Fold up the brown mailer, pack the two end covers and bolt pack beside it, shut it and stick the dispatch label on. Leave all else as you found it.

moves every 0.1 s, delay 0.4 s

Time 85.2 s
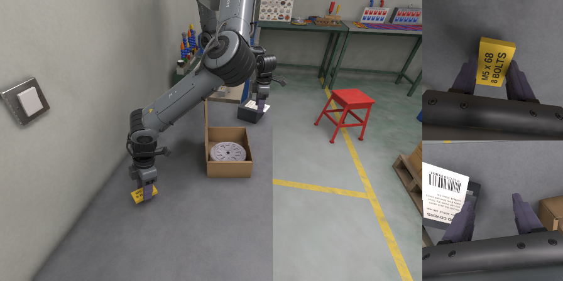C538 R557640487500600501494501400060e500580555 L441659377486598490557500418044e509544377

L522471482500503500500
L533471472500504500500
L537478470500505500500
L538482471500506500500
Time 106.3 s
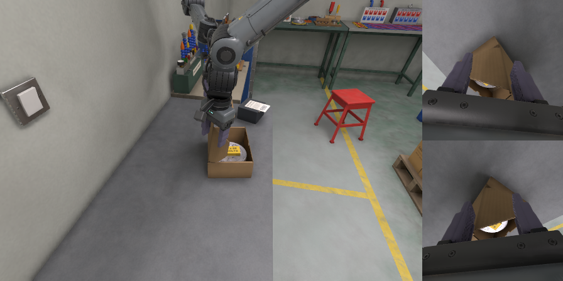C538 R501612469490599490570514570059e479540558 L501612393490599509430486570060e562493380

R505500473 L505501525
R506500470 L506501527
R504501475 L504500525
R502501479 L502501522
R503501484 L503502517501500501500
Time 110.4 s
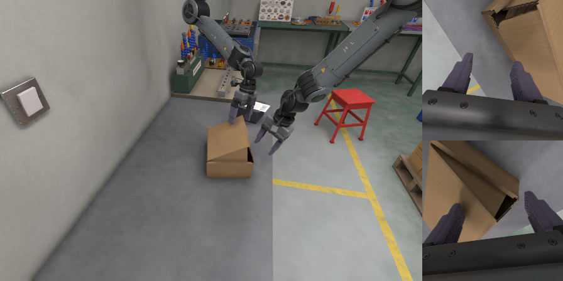C538 R531637456482596480572527564094e483544525 L550643416471595509433473570060e603512386

R500500502502500499500 L500499502
R499497503504499497500 L502491501500502500500
R497493503506499496500 L503483499500504500500
R495491502505499496500 L501481499
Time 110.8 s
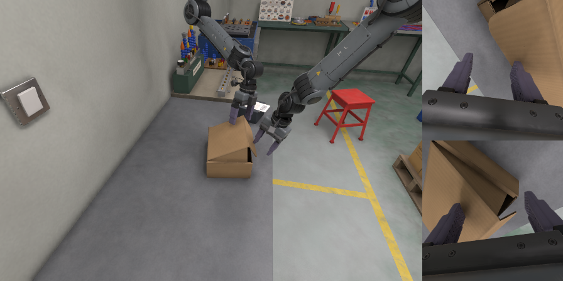C538 R531636455485598484572522566094e485544525 L549644419471595509433473569060e602513387

R494491501504499497500 L498484500
R494493501 L497489501
R497495500501500499500 L497493500
R499497500 L498497500
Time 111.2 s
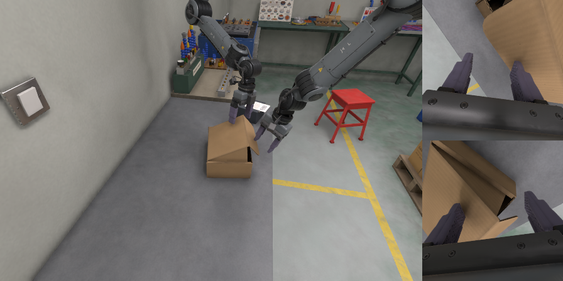C538 R530635456489599489572516568094e486545528 L550640420471595510436473571060e604510385

hold
hold
hold
hold
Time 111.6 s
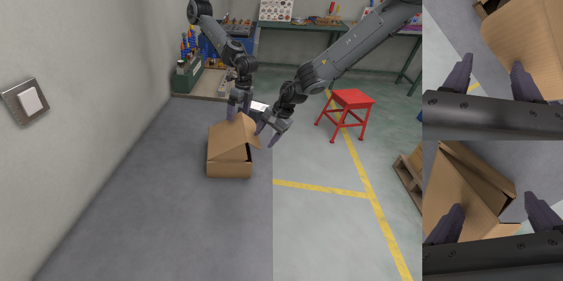C538 R528631456492599493572511569094e487545532 L549634420471595510436473572060e606507383

hold
hold
L499501499
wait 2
L500500500
R500500500500500501500 L498504500
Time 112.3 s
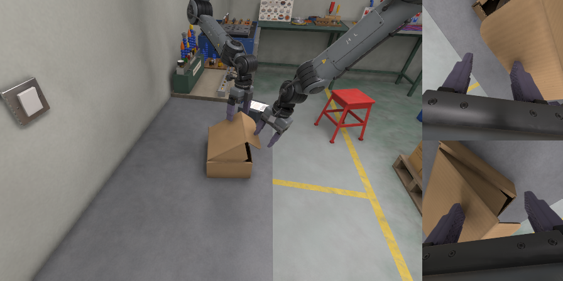C538 R528631456492599493572511569094e487545532 L548634420471595510436473572060e605507383

R499500500499500502500 L495510500
R499501500498500502500 L492513500
L490512499
R500501500 L488509499
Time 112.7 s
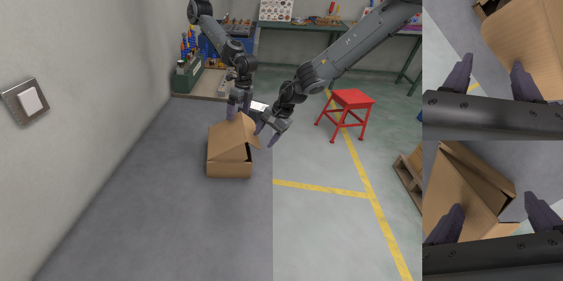C538 R528631456492599493572511569094e487545532 L548634419471595510436473572060e605507383

R500501500 L488505499
R501502500 L490504499
R503504500 L495505499
R504506500 L499506499
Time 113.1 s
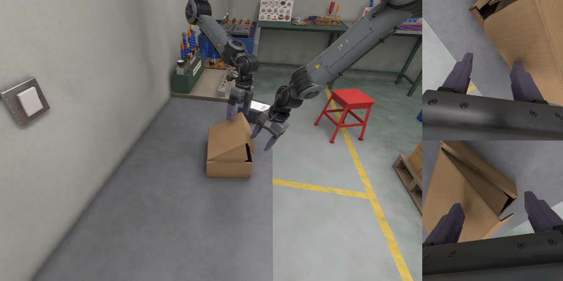C538 R528631456490599491572513569094e486545531 L545639419471595511436472572060e600511385

R505507499 L501507499
R504508500 L502507499e495502502
R504509500 L503505499
R504509500 L502504499
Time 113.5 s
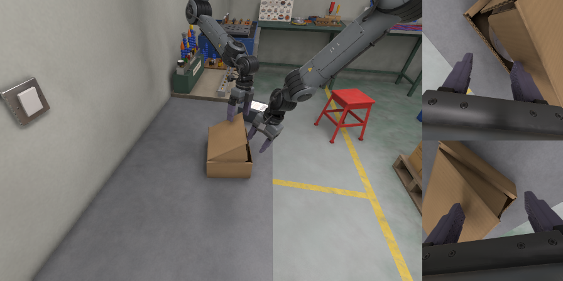C538 R529633456490599491572513569094e486545530 L542641419471595511436473572060e598513386

R504509500 L502503500
R503506500 L501502500
hold
R501502500
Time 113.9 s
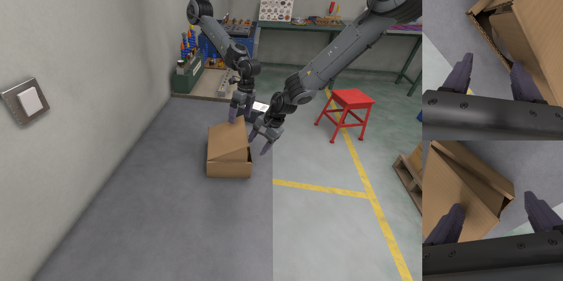C538 R530636456490599491572514568094e487544528 L543644419472595510436473572060e597514387

hold
hold
R501502500 L505497500
R501503500 L511495500
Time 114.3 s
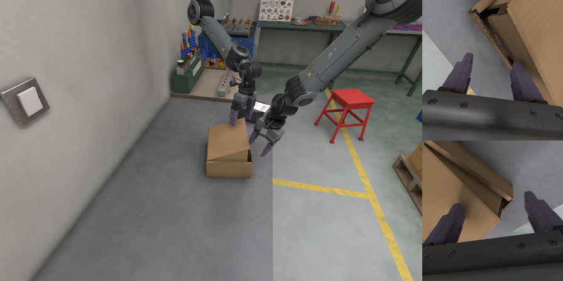C538 R531638456489599490572514568094e488544527 L544645419472595510436473572060e597514388

R502504500 L513497500
R502505501 L512499498
R503507501 L509493494
R504510501 L509485487
R504511501 L509481484
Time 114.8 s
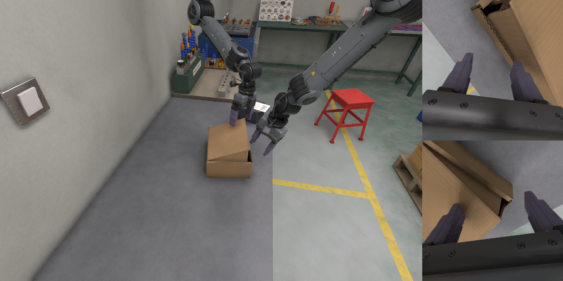C538 R532638456490599491572514568094e489544527 L547644419471595510436473572060e599513387

R505511501 L509481485
R505511501 L507482486
R506511501 L507484487
R506510501 L504491493
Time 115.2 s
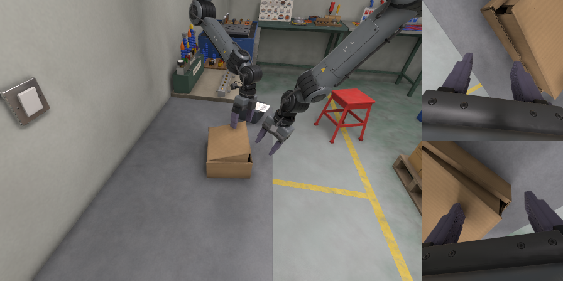C538 R533642456490599491572514568094e490544526 L551639415471595510436473572060e603510385

R506510501
R505509501 L500500501
R505508501
R503505501
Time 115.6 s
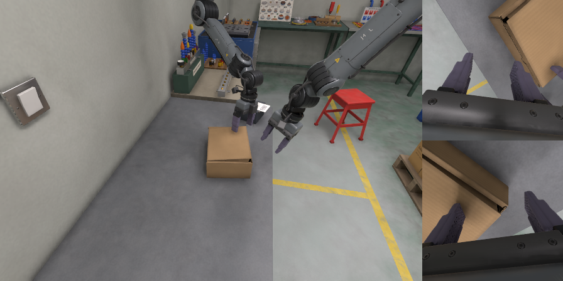C538 R534646456490599491572514568094e493544523 L553632409471595510436473572060e609502381

hold
hold
hold
hold
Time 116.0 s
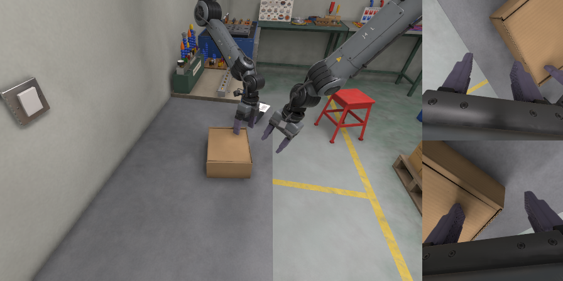C538 R536650456489599491572514568094e496544521 L553632409471595510436473572060e610501381

hold
L502500500
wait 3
R502490501
R502478501
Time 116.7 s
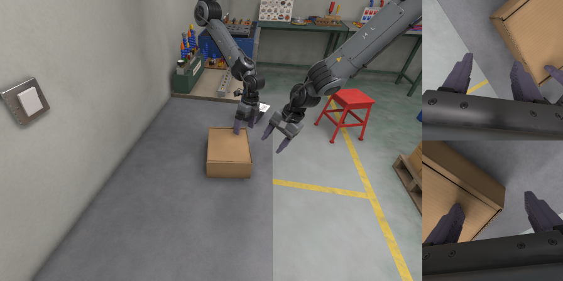C538 R536650456489599490572515568094e496544521 L554632409471595510436473572060e610501381

R499473499
R500473502 L500500504501500500474
R504476517 L507501521504499503500
R508480532501500499500 L514503541508498507500
R511482540502500498500 L517504550509497508500
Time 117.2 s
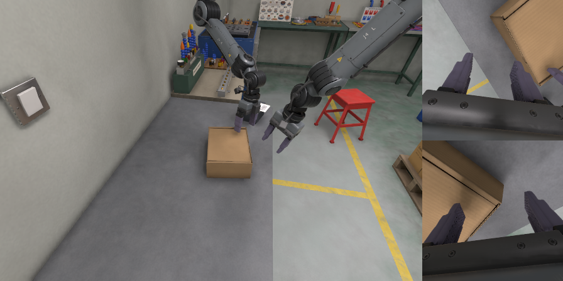C538 R537645457490599491571514569094e494544523 L554632409471595510436473572060e610501381

R511482540 L516502548509497509500e521513517
R510482539502500499500 L515502547509497509500
R510482539502500499500 L517503548509497508500
R510482539502500499500 L516503548509497509500
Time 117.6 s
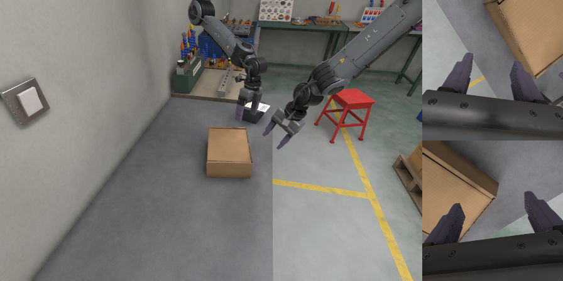C538 R539634464491599491572513569094e488545531 L557632418467593516436465569054e614503383

R510482538502500499500 L516503548509497509500
R510482538501500498500 L516502548509497508500
R509482539501500498500 L516502547509497508500
R510482539502500499500 L516502548509498509500
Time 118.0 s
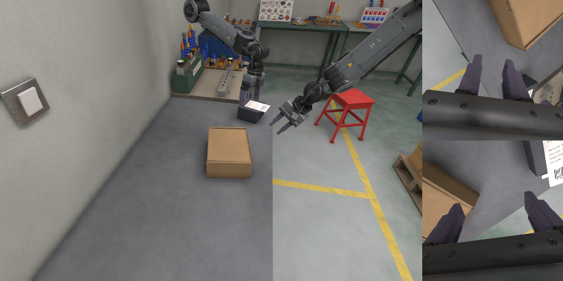C538 R544626481493600494572509569094e482544542 L564633440454585527439448560034e621509391

R511481538502500499500 L517502548509498509500e504522528
R511481538502500498500 L517502547509497508500e503522532
R510482538 L515502547509497508500
R510482539502500499500 L515504547509497508500
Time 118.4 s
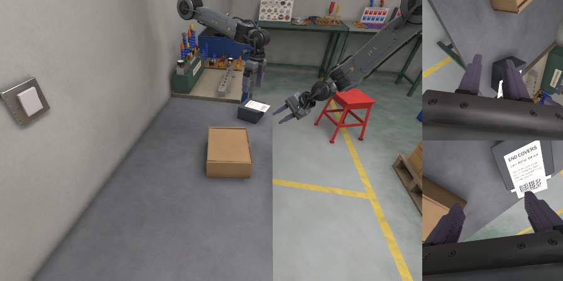C538 R548617499496600496572506569094e475541546 L572634461443574536444433548034e625518400

R510482538 L512508544508497508500
R510481539502500499500 L500520537506498505500
R510483535502500498500 L489530525503499502500
R505490521 L488522511501500501500
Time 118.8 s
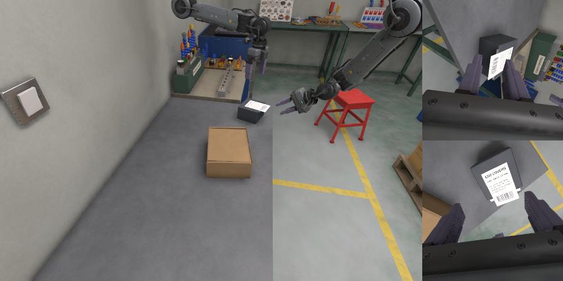C538 R553609516497600498572503569094e469539543 L579635482432560543452420536034e628527415

R501497506 L497508502
hold
R501500500
hold
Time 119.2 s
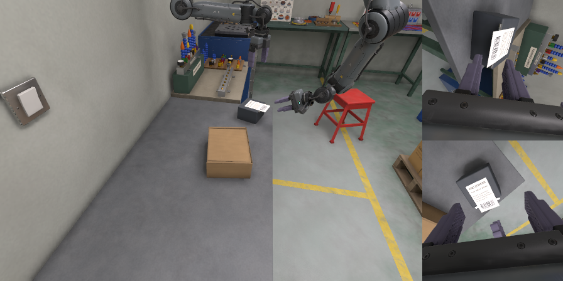C538 R558601533500600500572500569094e468539536 L580643498426549546458413526034e625537438

hold
hold
R501500500 L499500500
hold
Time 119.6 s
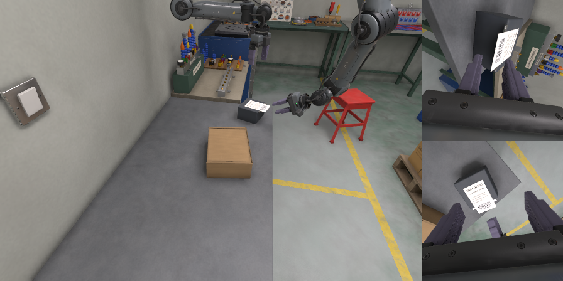C538 R558600534500600501572500569094e468539535 L579645499426549546458413526034e624538441

hold
hold
L490506506500499500500
L480511513500498500500
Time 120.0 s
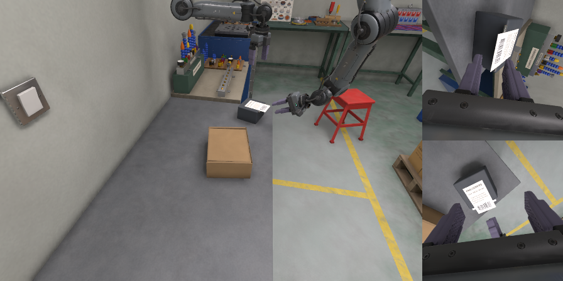C538 R558600534500600501572499569094e468539535 L579645499426549546458413526034e624538441

L477508515
R500500500 L483504511
L488502506
L490499507500500500482
L494497504
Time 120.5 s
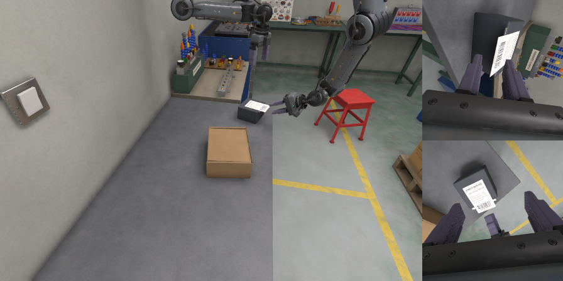C538 R558600534500600501572500569094e468540535 L575648502426549545458413526034e621540446

L499496500
L501496499
L500497499
L499498500
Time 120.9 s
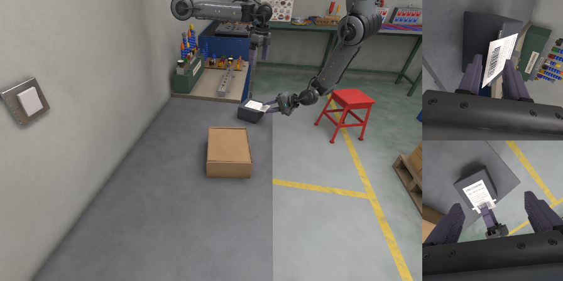C538 R558600534500600501572500569094e468540535 L568648506425549545458413526034e618541448

hold
hold
L500500500500500500484
hold
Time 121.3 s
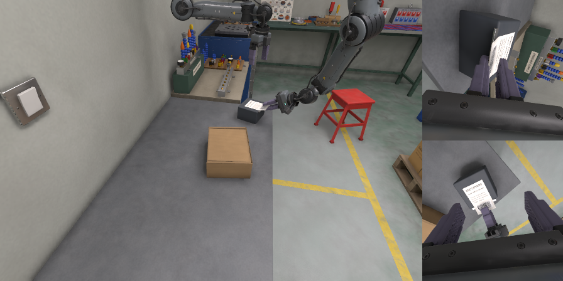C538 R558600534500600501572499569094e468539535 L568647506425550545458413526016e618541446

hold
hold
hold
L500495500
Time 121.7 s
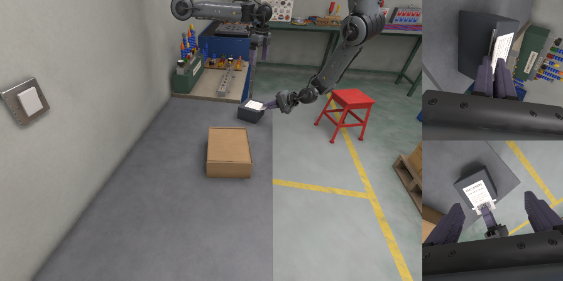C538 R558600534500600501572500569094e468539535 L568647506425549545458413526002e618541446

L499489501
L499484501
L498482502
L499480501
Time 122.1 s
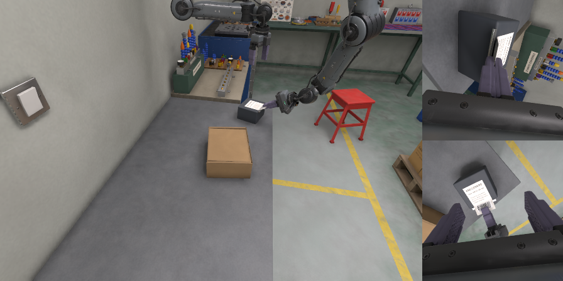C538 R558600534500600501572499569094e468539535 L568646506425549545458413526000e618541446

L499478500e504494478
L503474498
L506473496
L506483497
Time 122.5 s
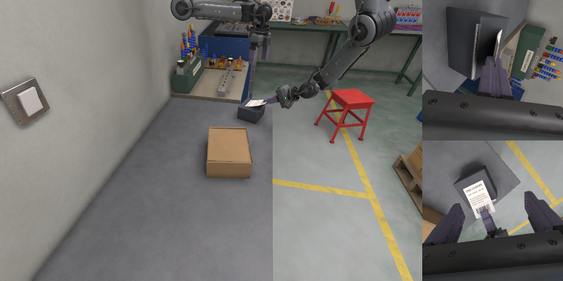C538 R559600534500600501572499569094e468539535 L567639507426550545458413526000e621539438

L501495499
hold
hold
L488499481500496499500
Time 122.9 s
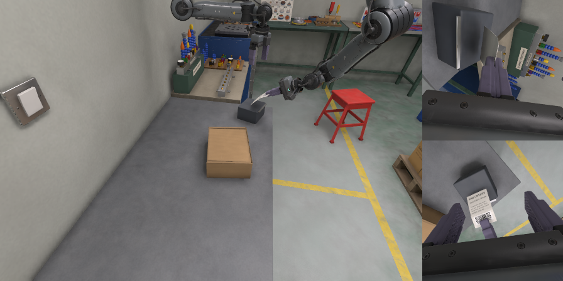C538 R559600534500600501572500569094e468540535 L569628505426550545457413526000e624535428

L475498462500493499500
L471498453500492499500
L472498455500491499500
L472498456499491500500e495494484
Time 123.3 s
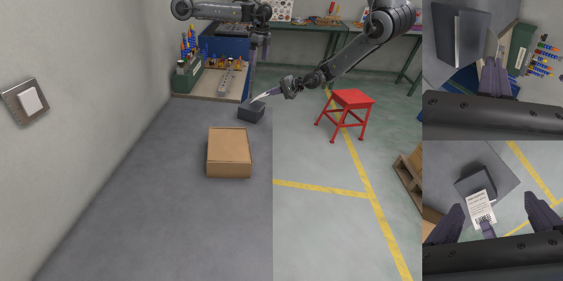C538 R559600534500600501572499569094e468540535 L568628505425550544457413525000e625534427

L472498456499491500500
L472497455500491499500
L473497456500491499500
L473498455500491499500
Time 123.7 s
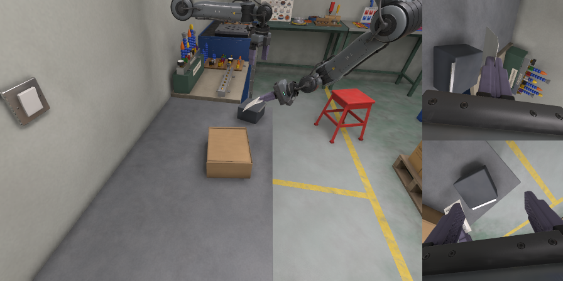C538 R559600534500600501572500569094e468540535 L555627485421551534453414520000e624531419

L472498456500491499500
L472497455499492499500e492495487
L473497455499492499500e490496487
L473497455500491499500
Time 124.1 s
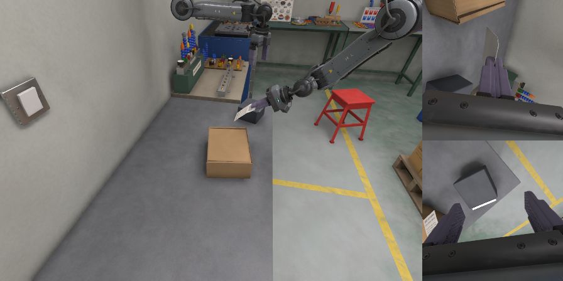C538 R558600534500600501572500569094e468540535 L543626465418552522450415513000e623528413

L474500457500491499500
L478510463500493499500
L483519472500494500500
L493521485
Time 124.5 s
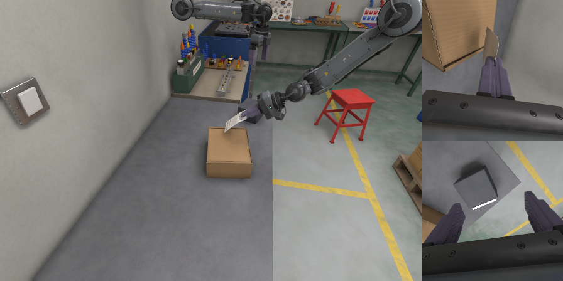C538 R558600534500600501572500569094e468539535 L530625445416553511447415507000e619526407

L503519496
L508517500
L508515501
L507515500
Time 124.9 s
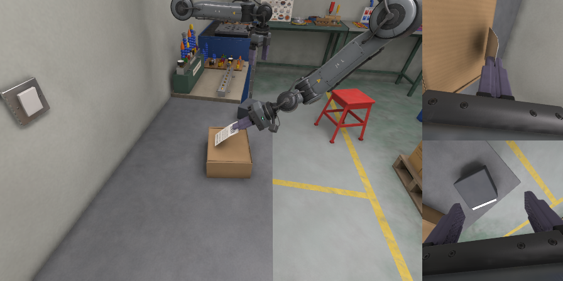C538 R558600534500600501572500569094e468540535 L521630430416554503446416501000e614528407

L507515500
L505513500
L504511500
L502509500
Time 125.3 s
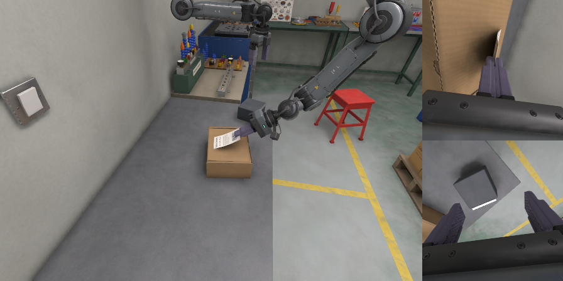C538 R558600534500600501572499569094e468540535 L524637430416554503446416501000e612532411

L502506500
hold
L501499500500500499513
hold
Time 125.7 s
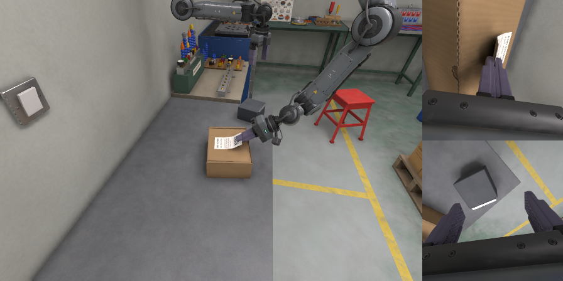C538 R558600534500600501572499569094e468540535 L526644430416554503446416501000e609535417

hold
hold
hold
hold
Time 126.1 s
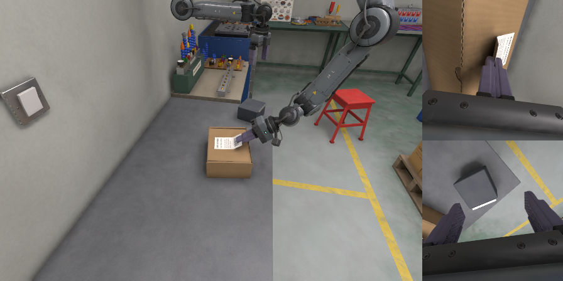C538 R558600534500600501572500569094e468540535 L526644430416554503446416501000e609535417

hold
hold
hold
hold
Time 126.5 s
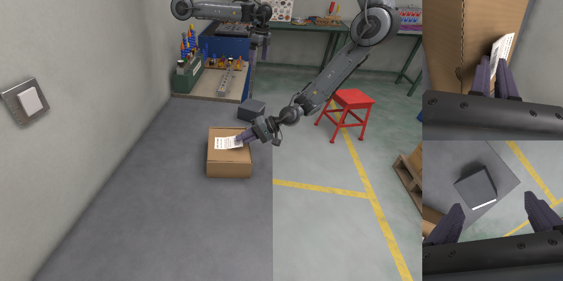C538 R558600534500600501572500569094e468540535 L526644430416554502446416501013e610535417

L505498499
L511496499
L518496500
L520495500
L514493501
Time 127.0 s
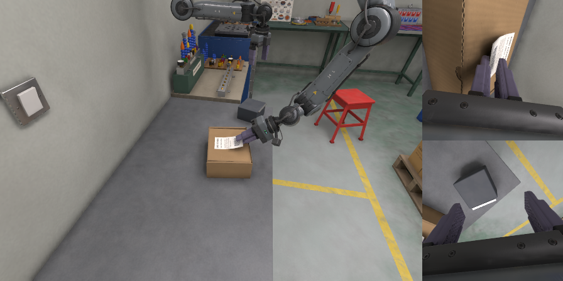C538 R558600534500600501572500569094e468540535 L526644430416554503446416501013e610535417

L503492500e503495493
L488495500e493500495
L478501499
L478507501
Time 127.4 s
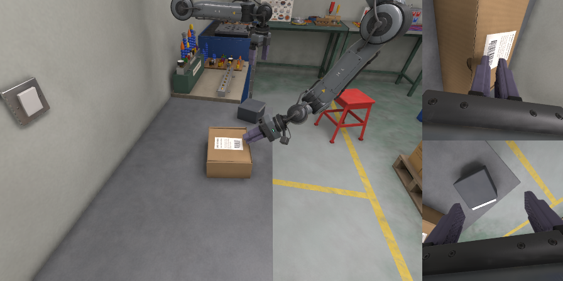C538 R559600534500600501572499569094e468539535 L534641430416555502445416502013e615533415

L485511501
L494511501
L499510500
L501506499
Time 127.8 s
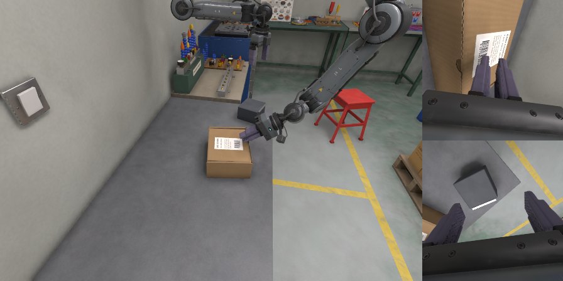C538 R558600534500600501572500569094e468539535 L528640430416554503446416501013e613532413

L501502499
L501498499
L498494499
L481495500
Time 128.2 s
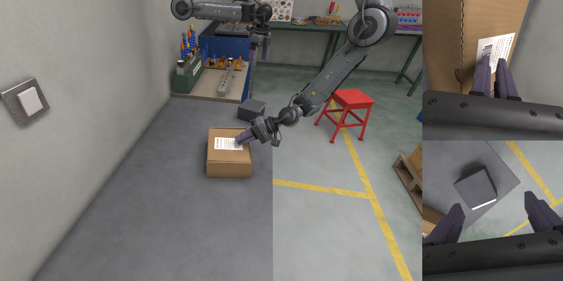C538 R559600534500600501572499569094e468539535 L525644430416554503446416501012e608536417

L466500500
L472504501
L492507500
L503506500
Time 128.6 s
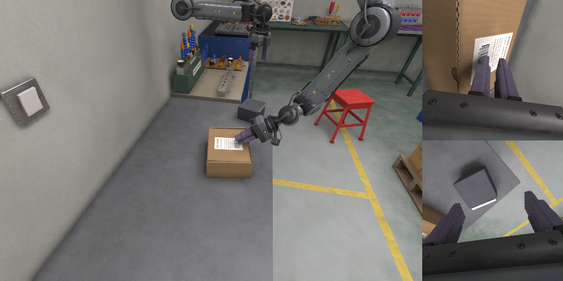C538 R559600534500600501572499569094e468539535 L525643430416555502445416502013e609535416

L503504500
L503499500
L500495500
L483496500
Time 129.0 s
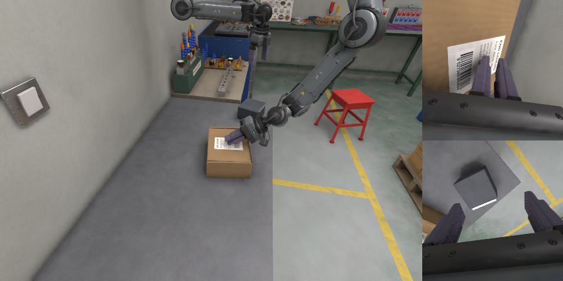C538 R558600534500600501572500569094e468539535 L515644430416554503446416501012e602537418

L466500500
L472504502
L492507500
L503506500
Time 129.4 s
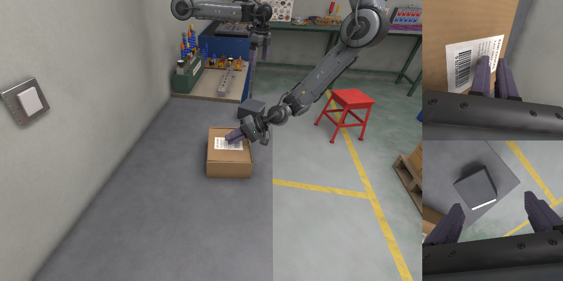C538 R559600534500600501572499569094e468539535 L515643430416555502445416502013e603536417

hold
L503500500
L503496500
L503496500
